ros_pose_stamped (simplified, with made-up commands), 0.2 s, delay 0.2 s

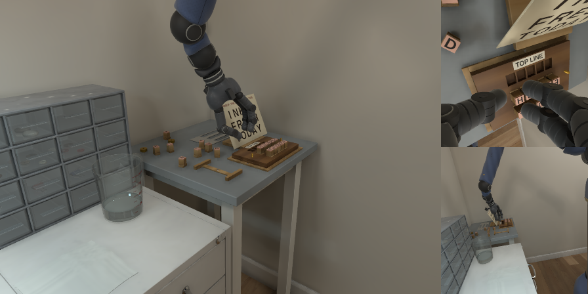R 34 -955 96, -48 0 -88, -86 -22 47, 17, tips 0 -21 177, 15 19 178, -15 19 178. Base. Camera 445 -89 409, -34 -87 -36, -93 37 -1
pose: {position: {x: 0.0335, y: -0.9552, z: 0.0961}, orientation: {x: 0.756, y: -0.606, z: -0.191, w: 0.156}}
gripper: {position: 0.0174}
thumb: {thumb_x: 0.0000, thumb_y: -0.0209, thumb_z: 0.1768}
index: {index_x: 0.0152, index_y: 0.0188, index_z: 0.1777}
middle: {middle_x: -0.0152, middle_y: 0.0193, middle_z: 0.1779}
base: {forward: 0.0000, left: 0.0000, turn_left: 0.000}

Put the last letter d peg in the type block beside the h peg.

pose: {position: {x: 0.0988, y: -0.9862, z: 0.0862}, orientation: {x: 0.883, y: -0.401, z: -0.242, w: 0.038}}
gripper: {position: 0.0173}
thumb: {thumb_x: 0.0000, thumb_y: -0.0210, thumb_z: 0.1768}
index: {index_x: 0.0152, index_y: 0.0184, index_z: 0.1779}
middle: {middle_x: -0.0152, middle_y: 0.0192, middle_z: 0.1780}
